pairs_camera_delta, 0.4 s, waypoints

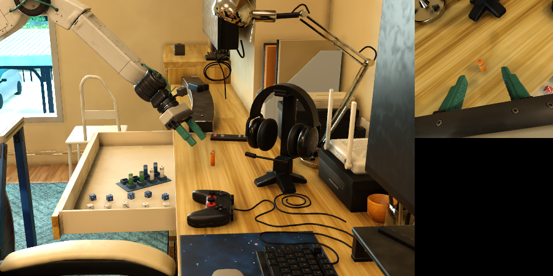R -33 2 1515, 66 75 -8, -42 27 -87, 60. Camera 651, 0 -95 -30

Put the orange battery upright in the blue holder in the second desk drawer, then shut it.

position x=+49 y=+49 z=+0 rotation rx=+0.1 ry=+0.5 rz=+0.2 grip=-18
